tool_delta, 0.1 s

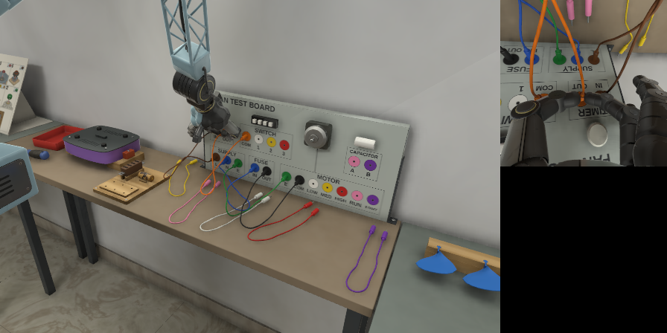R -86 431 1083, 19 74 65, -90 -13 41, 5, tips 0 -17 157, 30 95 176, 0 11 161, -30 95 176. Camera 601, 1 45 89, 100 -2 0

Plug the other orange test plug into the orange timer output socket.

R498500503500500500495t500518488i500500500m500472479r500500500
